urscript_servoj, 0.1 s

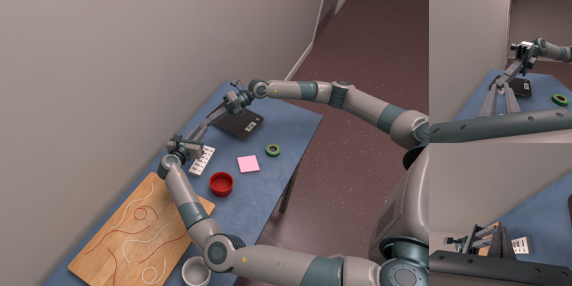R joints 64 40 -60 84 -82 37 50, 814 -120 124, 52 76 -39, -10 -39 -91, 2. L joints 68 13 -59 52 -54 54 -62, 809 -92 129, 13 -96 -23, -97 -18 19, 19. Torso joints 667. Base. Camera 308 614 1049, 35 -55 -76, -86 -51 -2
servoj([1.1119, 0.6943, -1.0451, 1.4648, -1.4376, 0.6439, 0.8804]) # right
rq_move(251) # right
servoj([1.1841, 0.2302, -1.0265, 0.9127, -0.9341, 0.9374, -1.0847]) # left
rq_move(217) # left
set_torso([0.667])
set_base([0.000, 0.000, 0.0000])

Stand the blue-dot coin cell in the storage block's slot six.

rq_move(255) # right
servoj([1.1860, 0.2290, -1.0271, 0.9101, -0.9340, 0.9387, -1.0835]) # left
rq_move(179) # left
set_base([0.000, 0.000, -0.0002])
